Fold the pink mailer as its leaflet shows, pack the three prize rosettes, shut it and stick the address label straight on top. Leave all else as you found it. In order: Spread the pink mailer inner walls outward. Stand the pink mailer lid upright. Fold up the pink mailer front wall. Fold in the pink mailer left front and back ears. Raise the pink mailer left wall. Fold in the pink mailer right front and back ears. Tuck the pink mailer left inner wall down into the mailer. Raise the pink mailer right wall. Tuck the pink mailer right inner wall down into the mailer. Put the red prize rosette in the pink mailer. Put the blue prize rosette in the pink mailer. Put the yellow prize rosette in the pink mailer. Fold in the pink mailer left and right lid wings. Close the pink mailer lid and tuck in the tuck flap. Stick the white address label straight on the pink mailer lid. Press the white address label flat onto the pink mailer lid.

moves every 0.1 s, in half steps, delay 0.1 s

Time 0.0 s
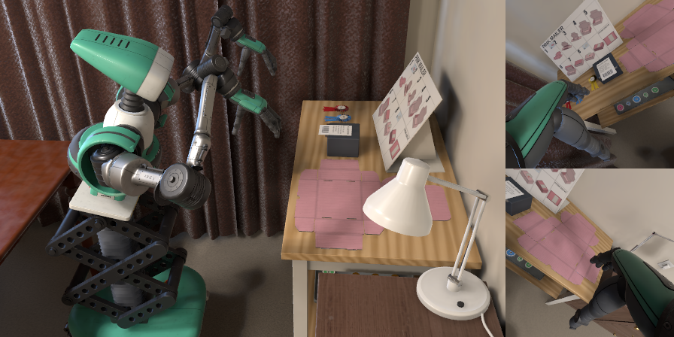C531 R495680600500600499600500494096t515488623i521606624m504606625r487607622l472604602e452681535 L494680709500600500400500506096t515512623i521394624m504394625r487393622l472396602e438697754

hold
R497492500 L497492500
R496478501e488472497 L496478501e496482498
R496460501500500497500e477448495 L496460501500500497500e489462498
R493442500e471432494 L493444500e488448497
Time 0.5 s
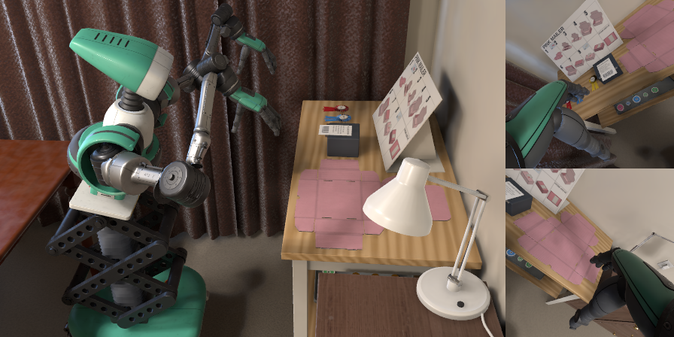C531 R495677600500600499600500494096t515488623i521606624m504606625r487607622l472604602e452679535 L494678709500600500400500506096t515512623i521394624m504394625r487393622l472396602e438696753

R493442500e477436499 L493442500e497450492
R499452498e480446500 L499452498e497456492
R504458499e483450500 L504458499e493456493
R503458500e480448500 L504458499e489454495
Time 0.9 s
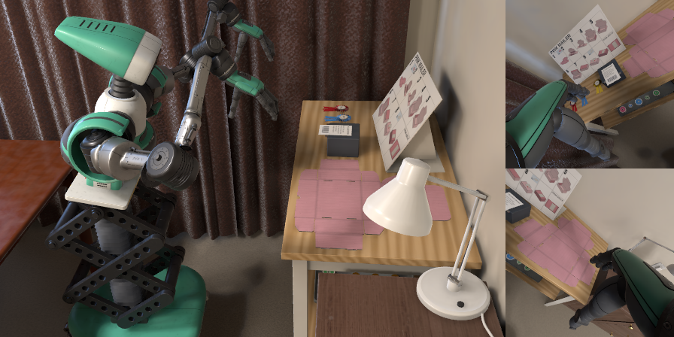C531 R494666600501600499600499494096t515488623i521606624m504606625r487607622l472604602e447666535 L493667709501600501400501506096t515512623i521394624m504394625r487393622l472396602e437686752

R500454500e481444501 L500454500e489452495
R500458500e483448500 L498458501e488456497
R502460499e483450500 L500460500e489458495
R503466500e483452500 L504464499e489458495
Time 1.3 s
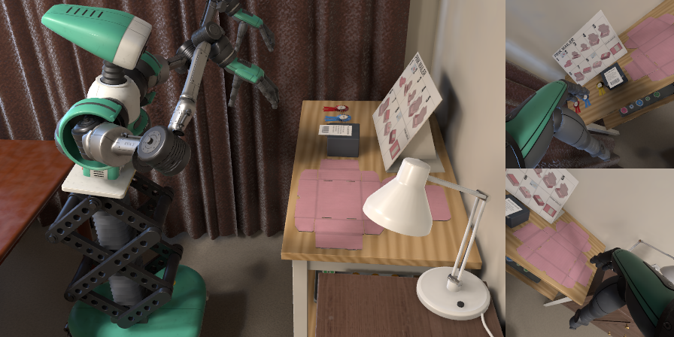C531 R494657600501600499600499494096t515488623i521606624m504606625r487607622l472604602e443656535 L493658710501600501400501506096t515512623i521394624m504394625r487393622l472396602e435677751

R504476499500500503500e483456497 L504476499500500503500e486464498
L504492499e492482499
R503500500 L503500500e499498498
hold
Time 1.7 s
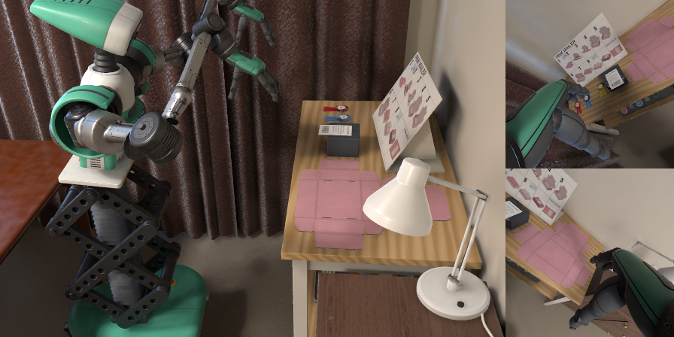C531 R494653600499600499600501494096t515488623i521606624m504606625r487607622l472604602e440647534 L494654709500600500400500506096t515512623i521394624m504394625r487393622l472396602e433670751

hold
hold
hold
B501500500
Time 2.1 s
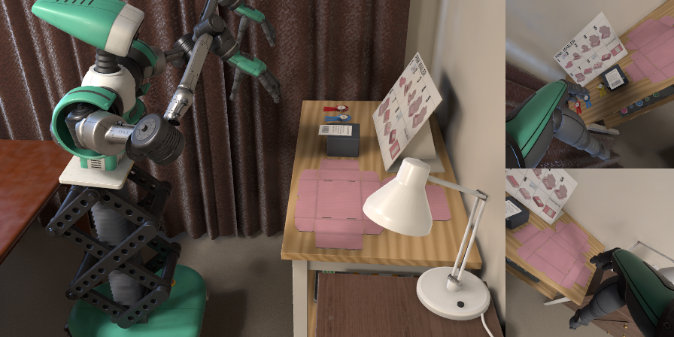C531 R495654600499600499600501494096t515488623i521606624m504606625r487607622l472604602e440648535 L495654709500600500400500506096t515512623i521394624m504394625r487393622l472396602e433670750

B506498498
B513495496
B521492493
B527490492
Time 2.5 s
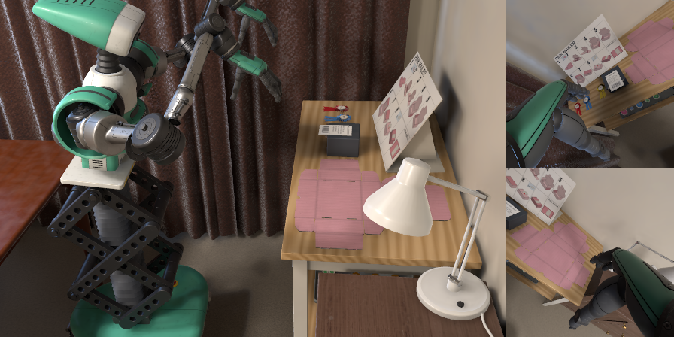C531 R497653599500600499600500494096t515488623i521606624m504606625r487607622l472604602e442648533 L497654708500600500400500506096t515512623i521394624m504394625r487393622l472396602e436670749

B533488490
B537487489
B539486488
B539486488
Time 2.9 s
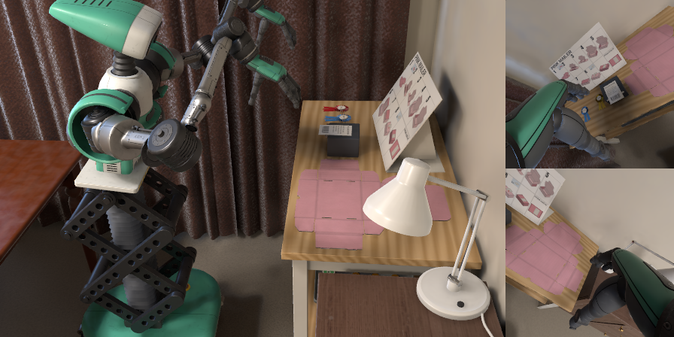C531 R510653589500600499600500491096t515488623i521606624m504606625r487607622l472604602e452648526 L513654698500600500400500509096t515512623i521394624m504394625r487393622l472396602e451670742

B538486488
B535487488
B531489490
B525491492
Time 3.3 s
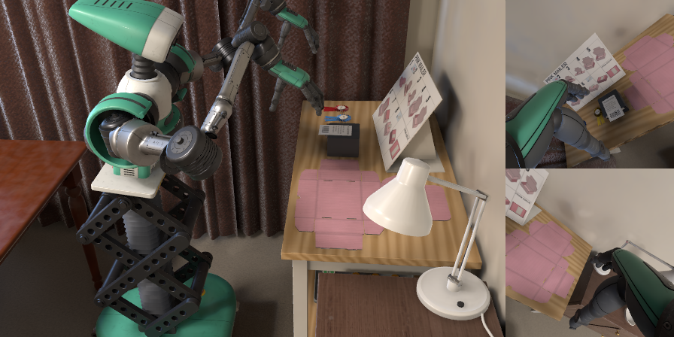C531 R523654578499600499599501487096t515488623i521606624m504606625r487607622l472604602e463648517 L530654687500600500401500513096t515512623i521394624m504394625r487393622l472396602e470670733

B519493495
B511496497
hold
hold
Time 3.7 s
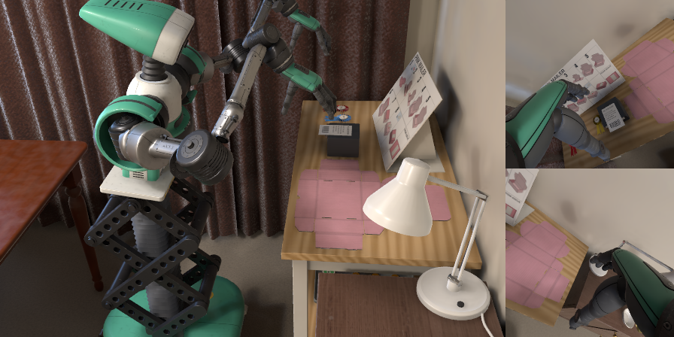C531 R529654573499600499599501486096t515488623i521606624m504606625r487607622l472604602e469648513 L538654682500600501401500514096t515512623i521394624m504394625r487393622l472396602e479670728

hold
hold
hold
hold
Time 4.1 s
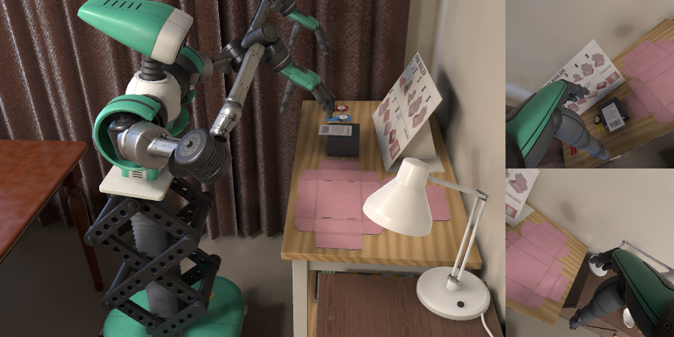C531 R528653574500600499599500486096t515488623i521606624m504606625r487607622l472604602e469648513 L537654683500600500401500514096t515512623i521394624m504394625r487393622l472396602e479670728

Lt514491502i501494498m500497500
Lt545464498i502482491m500486497r499494498l499499499
Lt558435481i504473484m500477494r498484493l497496498
Lt539416461i504471478m500466485r496470483l493489492
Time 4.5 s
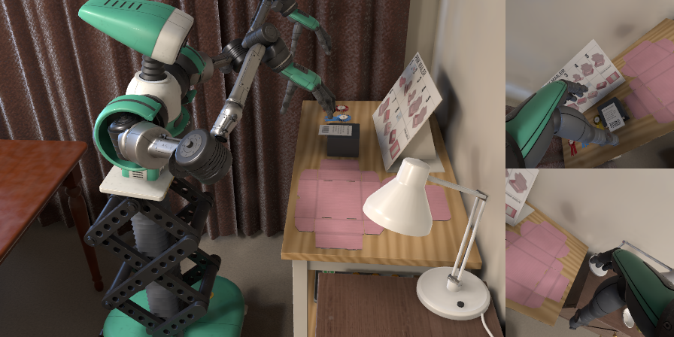C531 R528653574499600499599500486096t515488623i521606624m504606625r487607622l472604602e469648513 L537654683500600500401500514092t549490624i523383619m504384624r487389620l472396603e479670728

Lt500421454i503482484m500473484l490481483
Lt480449469m500480485r497482485l492485485
Lt479476487i501495495m500490490r499491491
Lt489493498i501497496r499494494
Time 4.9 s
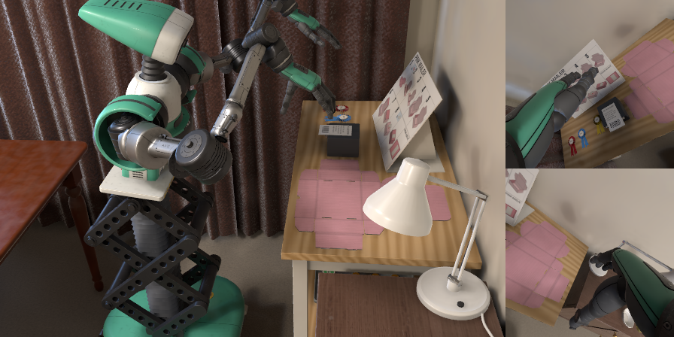C531 R528653574499600499599500486096t515488623i521606624m504606625r487607622l472604602e469648513 L537654682500600500401500514031t563401576i526359600m504349605r483359601l462380589e479670728

Lt495498500
Rt515509502i501506498m500503500 Lt498499499l499498497
Rt545535498i502518491m500514497r499507498l499501499 Lt499499499
Rt558565481i504527484m500523494r498516493l497504498
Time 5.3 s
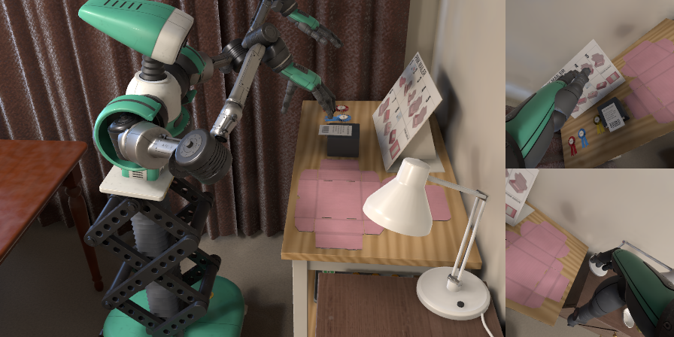C531 R528653574499600499599500486096t525493625i522609623m504609625r487607622l472604602e469648513 L537654682500600500401500514029t556396574i527357597m504347602r482355597l461379588e479670728

Rt539584461i504529477m500534485r496530483l493511492
Rt500579454i503518484m501527484l490519483
Rt479551469i502508492m501520485r497519485l492515485
Rt480524485i501505495m500510490r499508492
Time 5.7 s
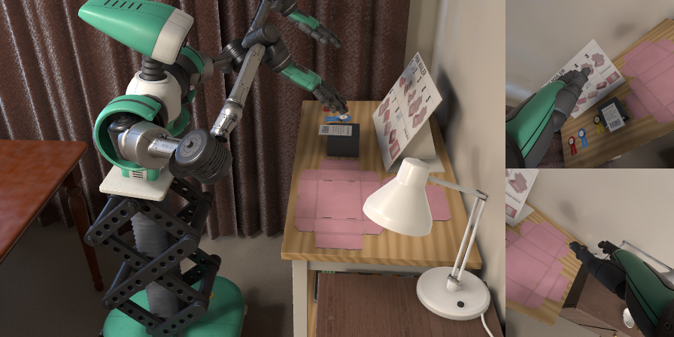C531 R528653574499600499599500486038t572589582i526640601m504646609r483638605l464618591e469648513 L537654683500600500401500514029t556396574i527357597m504347602r482355597l461380588e479670728

Rt491507496r499505494
Rt495503499
R498502501501500502500l499502497
R499508506505500504500t498501501i500500499
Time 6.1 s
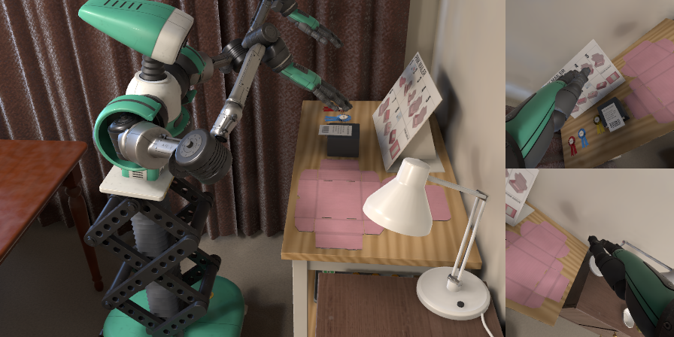C531 R528653574499600499599500486030t557603574i527643597m504653602r482645597l461621588e469648513 L537654683500600500401500514029t556396574i527357597m504347602r482355597l461380588e479670728

R500520510511502509500
R500532517516504516500
R497544524522508521500
R495552531529510526500t501500499e506526501 Lt501500500
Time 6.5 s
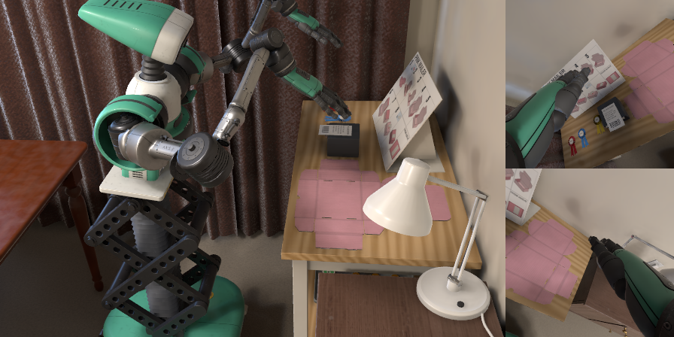C531 R528658577492599508598509485030t556604575i527643596m504653602r482645597l461620588e469650513 L537654682500600500401500514029t556396574i527357597m504347602r482355597l461380588e479670728

R492560537533512533500e506530501
R489566543539516541500t500500499e506536501 Lt499500500
R485572548544522547500t499500500e503542500 Lt497499500
R481572553548528557500e504548502 Lt496499500
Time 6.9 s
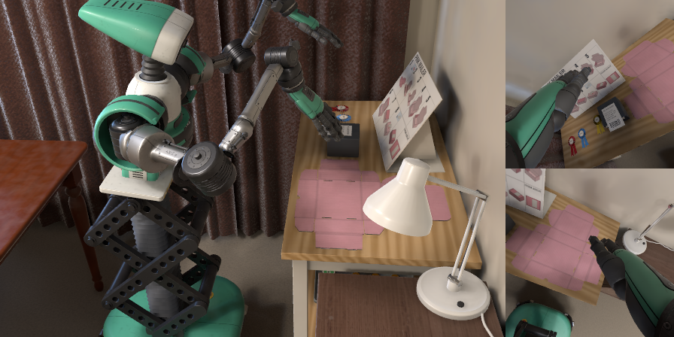C531 R525671586470590533591537481029t556604574i527643596m504653602r482645597l461620588e471656513 L537654683500600500401500514030t557396574i527357597m504347602r482355597l461380588e479670728

R476570556551532564500e501554502 Lt499500500
R473570559551538572500e500562503
R476560559551544582500e495564503
R479556557549548593500e493570507 Lt501500500
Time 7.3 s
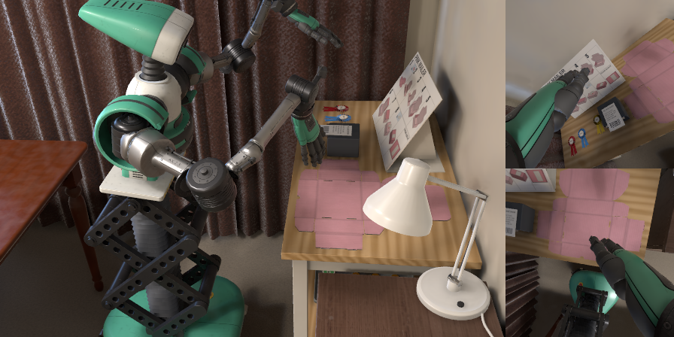C531 R519683599450552569559579483029t555604574i527643596m504653601r482645597l461620588e471667514 L537654683500600500401500514029t555396574i527357597m504347602r482355597l461380588e479670728

R486552552547552604500e489574508
R494550546544554613500e481576508
R505552538541556626500e474580509
R517558527539556637500e468582510
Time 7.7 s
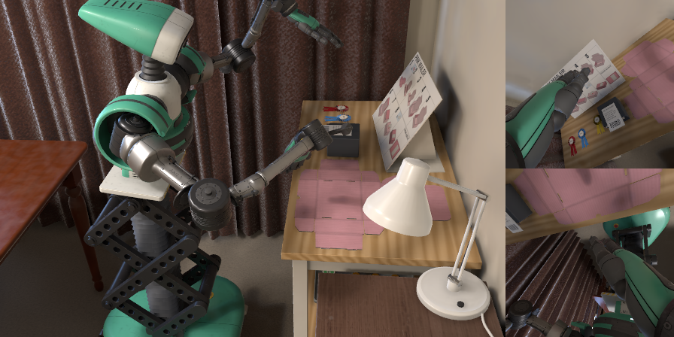C531 R517692610465491593486599504029t555604574i527643596m504653601r482645597l461621588e469681515 L537654683500600500401500514029t556396574i527357597m504347602r482355597l461380588e479670728

R533552523538554640500e464578511
R558500530544554613500e472558513
R575422540544554565500e489530513
R578360540541552527500e504506509
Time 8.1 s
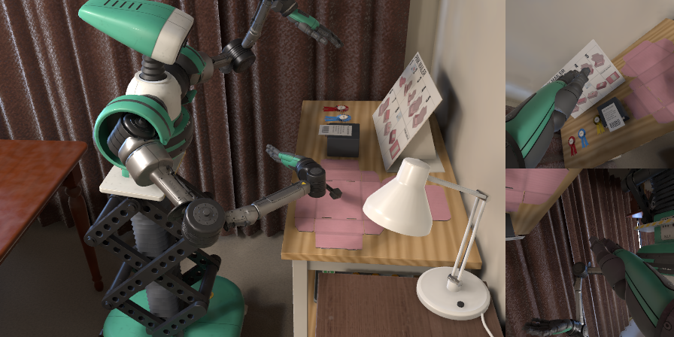C531 R528695616526458587427550546030t555604574i527643596m504653601r482645597l461621588e463696518 L537654682500600500401500514029t555396574i527357597m504347602r482355597l461380588e479670728

R570336529539550514500e510496507
R560336511538548515500e510496507
R549340497538546519500e510496507
R540348484540544521500e510496507
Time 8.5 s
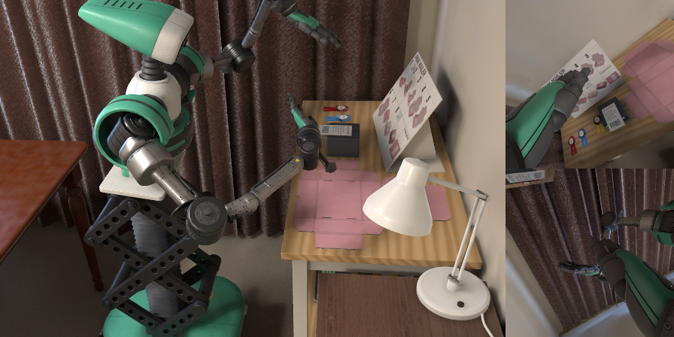C531 R544663620558444560443525579030t555604574i527643596m504653601r482645597l461621588e465696520 L537654683500600500401500514029t555396574i527357597m504347602r482355597l461380588e479670728

R529360475540542525500e510496507
R518372467538536529500
R508390463536532533500
R499406457534530534500
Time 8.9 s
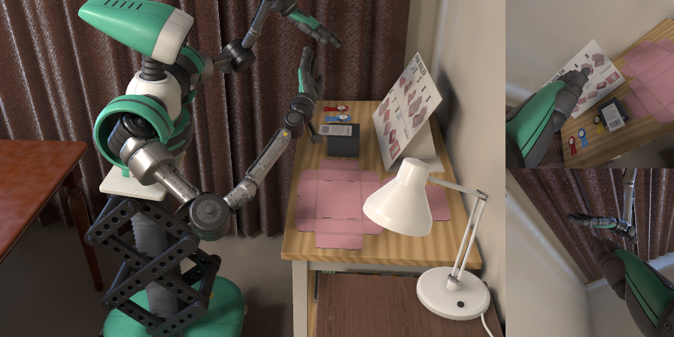C531 R551637614581447526465492593030t555604574i527643596m504653601r482645597l461621588e467695521 L537654683500600500401500514029t555396574i527357597m504347602r482355597l461380588e479670728

R490424455533526536500
R491448453532524541500e509502513
R507490448534522552500e506510515
R532546438539520568500
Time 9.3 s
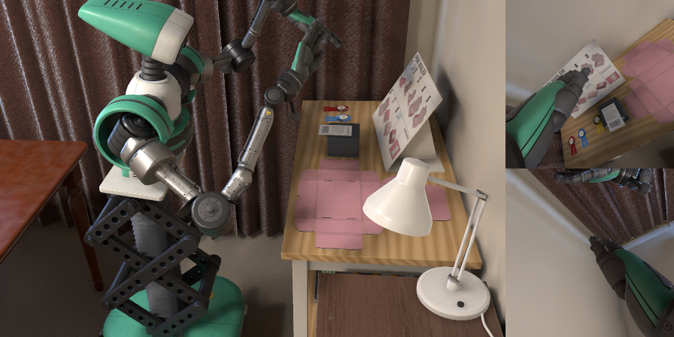C531 R551625604595470500489464593030t555604574i527643596m504653601r482645597l461621588e469693522 L537654682500600500401500514029t555396574i527357597m504347602r482355597l461380588e479670728

R546586430541520579500
R542610431542520583500
R527618439543522580500
R514624443540524580500
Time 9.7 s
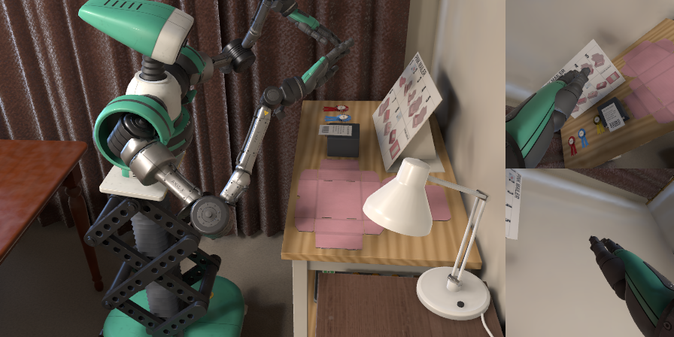C531 R559645590596526486527443578030t555604574i527643596m504653601r482645597l461621588e468697524 L537654682500600500401500514029t555396574i527357597m504347602r482355597l461380588e479670728

R503634446540526580500
R496650444539528583500e486520500
R488660445539532583500e482520498
R477656447535536580500e483520500
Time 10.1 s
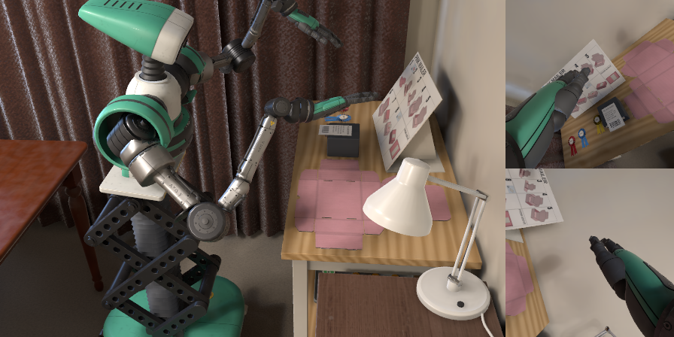C531 R559676579563576485570452553030t555604574i527643596m504653601r482645597l461621588e465702526 L537654683500600500401500514029t555396574i527357597m504347602r482355597l461380588e479670728

R466642456531536574500e483520504
R458624461525532566500e484518502
R453604469520530559500e484516502
R454586474516528553500l500500499
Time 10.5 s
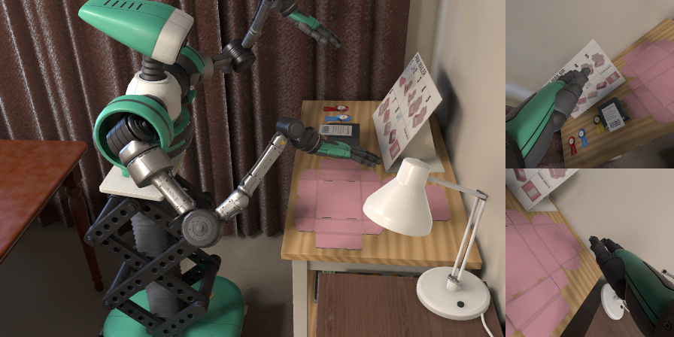C531 R550705570516599495596486526030t555604574i527643596m504653601r482645597l461621587e461706526 L537654683500600500401500514029t555396574i527357597m504347602r482355597l461380588e479670728

R458568479511524543500
R463554482508518536500l500500499
R469540488507514527500l499503496
R477528492504510519500
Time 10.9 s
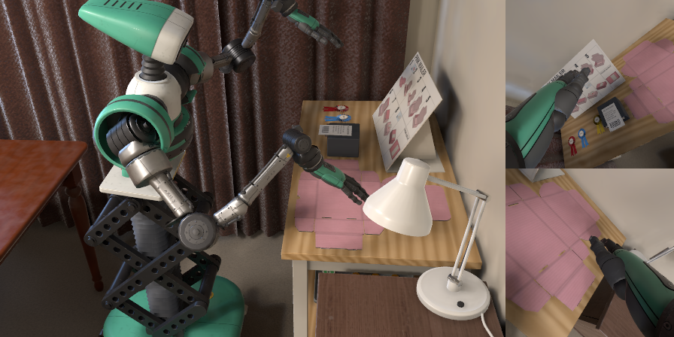C531 R540718566487599503599513510030t555604574i527643596m504653601r482645597l461619590e459709526 L537654682500600500401500514029t555396574i527357597m504347602r482355597l461380588e479670728

R487516495502508513500
hold
hold
hold
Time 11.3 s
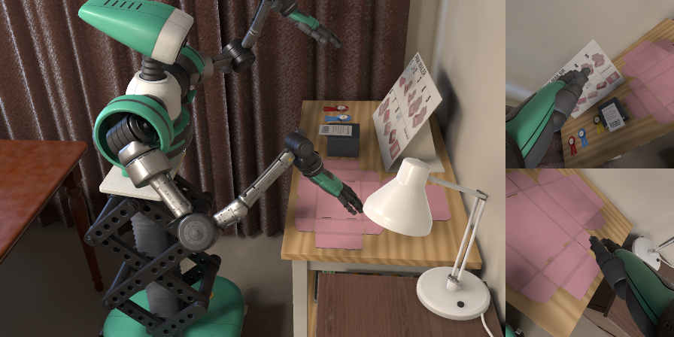C531 R537721566479598505598520505030t555604574i527643596m504653601r482645597l461620588e458710527 L537654683500600500401500514029t555396574i527357597m504347602r482355597l461380588e479670728

R498500501
R500502500 L500508497
R502504499 L509532491500502503500e480498517
R504508499 L517560486499504506500e465494527
R504510499 L524586478500506507500e466504524
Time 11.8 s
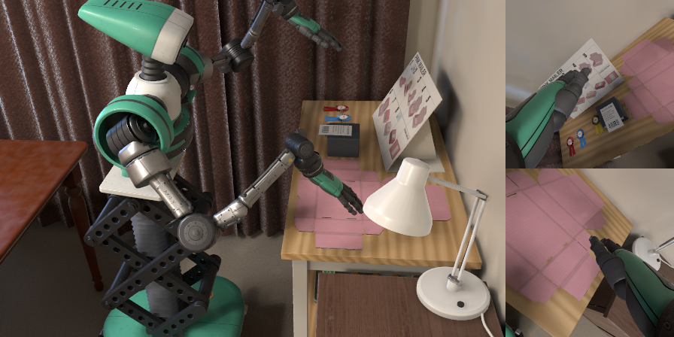C531 R538722565479598505598520506030t555604574i527643596m504653601r482645597l461621588e458710527 L538658681499600500401499515029t555396574i527357597m504347602r482355597l461380588e478671729

R507512500 L526602474499506508500e474520516
R508514497 L529612472499508508500
R509514499 L529612472499506508500
R507512500 L529610472497506507500
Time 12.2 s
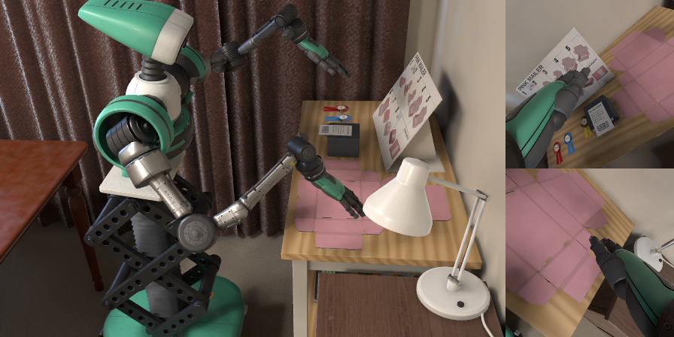C531 R539724565479598505598521506030t555604574i527643596m504653601r482645597l461621588e458710527 L543679676493600500402493520029t555396574i527357597m504347602r482355597l461380588e473673733

R507514500 L527608473497506507500
R506514498 L527608473500508507500
R507516500 L529610472500508507500e510548476
R507516500 L529612472499508508500
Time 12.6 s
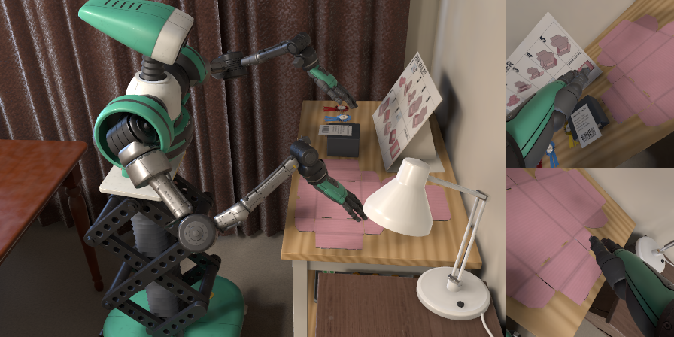C531 R540727565479598505598520506030t555604574i527643596m504653601r482645597l461621588e458711527 L548701670487599500404487525029t555396574i527357597m504347602r482355597l461380588e473681731

R507518500502498499500 L527610473499506508500
R507518500 L527608473500506507500
R507522500 L526604474499506506500
R508530497 L523596481500506503500
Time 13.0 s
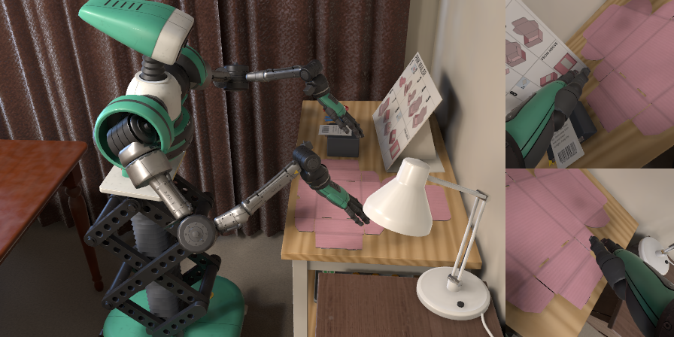C531 R542731565480598506598520507030t555604574i527643596m504653601r482645597l461621588e457711528 L554723665480598500406481529029t555396574i527357597m504347602r482355597l461380588e476690725

R509536499 L519582489500502503500
R507540500 L511564495
R507534500 L506542498
R502520499 L503520500
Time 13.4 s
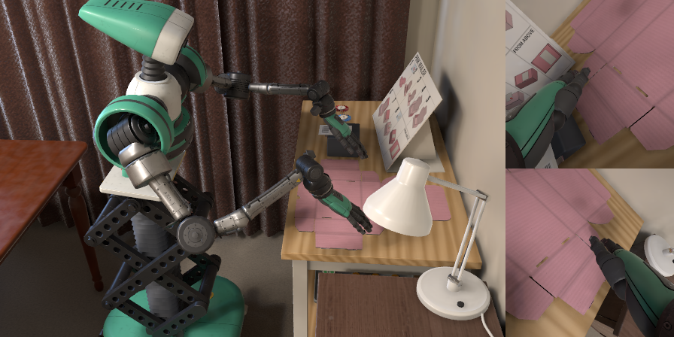C531 R544738565479598506598520507030t555604574i527643596m504653601r482645597l461621588e456713529 L557738662478598500407479531029t555396574i527357597m504347602r482355597l461380588e477696720

hold
hold
hold
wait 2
R500506500 L498506501
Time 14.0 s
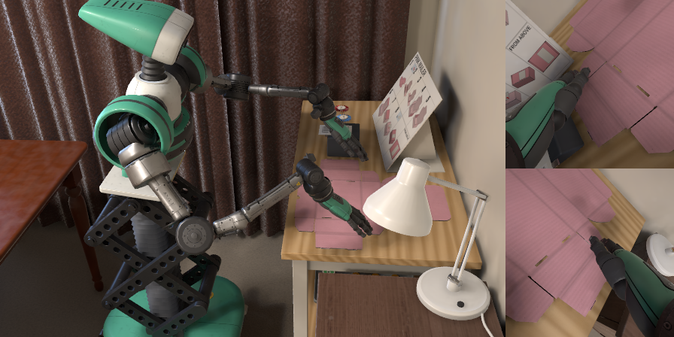C531 R544740565480598506598520507030t555604574i527643596m504653601r482645597l461621588e455713529 L557740662479598500407480531029t555396574i527357597m504347602r482355597l461380588e476697719

R500524497498502501500 L497524500
R499538498 L497538500
R500536500 L497538500
R500526500 L497526500
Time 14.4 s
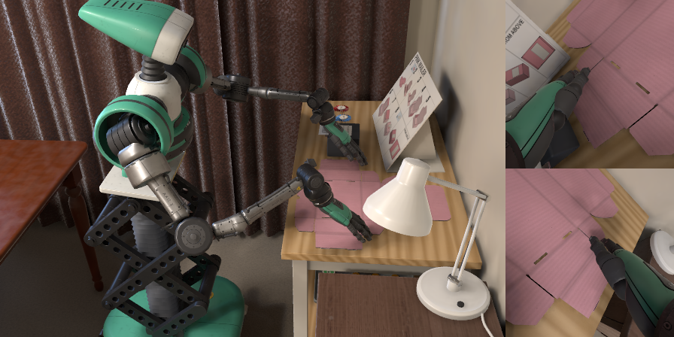C531 R544745565479598505598521506030t555604574i527643596m504653601r482645597l460621587e455714529 L557745662478598500407479531029t555396574i527357597m504347602r482355597l461380588e476698719

R499516498l500500499 L498516501500502497500
R497510500 L498512501m501500500
R500508500m500500501l500500499
Rm500500501l499503496 Lm501500501
